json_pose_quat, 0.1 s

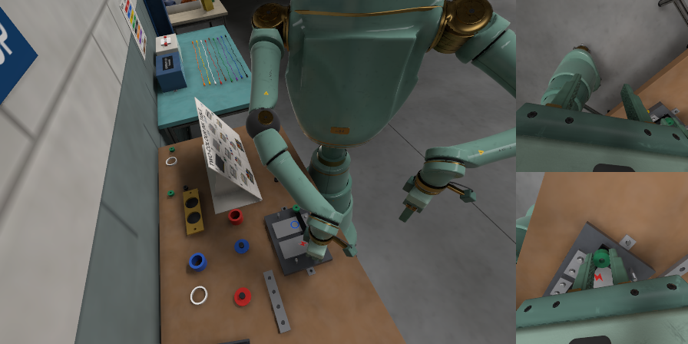R 484 -27 50, 0 0 -100, 98 -20 0, 24. L 337 225 142, -1 0 -100, 84 -54 0, 66. Base. Camera 802 -66 806, -61 -23 -76, -24 97 -10
{"right": {"position": [0.484, -0.027, 0.050], "rotation": [0.001, 0.776, 0.631, -0.001], "gripper": 0.024}, "left": {"position": [0.337, 0.225, 0.142], "rotation": [0.001, -0.877, -0.480, 0.003], "gripper": 0.066}, "base": [0.000, 0.000, 0.000]}

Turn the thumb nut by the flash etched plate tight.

{"right": {"rotation": [0.000, 0.884, 0.467, 0.003], "gripper": 0.000}}
